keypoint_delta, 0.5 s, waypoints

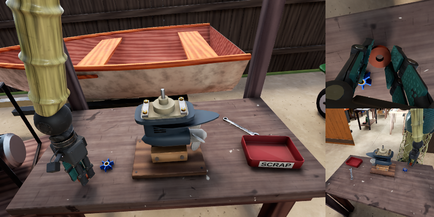R -304 496 373, 0 100 -1, -91 0 42, 32. Base. Camera 553, -4 56 83, 100 7 0

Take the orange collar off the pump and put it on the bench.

R499538499473501517530501486 B500500500
